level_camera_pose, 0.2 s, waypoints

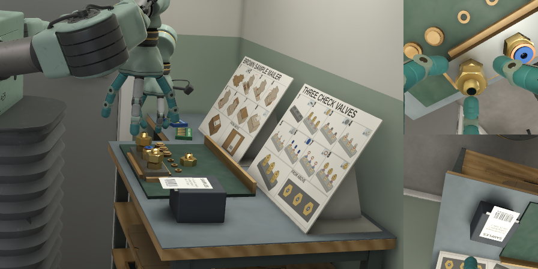R -104 316 1316, 0 100 0, 0 0 100, 142, tips 0 -82 147, 71 41 147, -71 41 147. L -96 460 1850, -1 100 0, 24 0 -97, 52, tips 0 34 147, 29 -17 147, -29 -16 147. Base. Camera 572, 2 25 97, 100 -7 0
R474579579500600500500500600142t500500500i500500500m500500500 L476615712499600500524500403052t500500500i500500500m500500500 B500500500

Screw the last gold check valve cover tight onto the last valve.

L480615711500600500572500431052i500499500
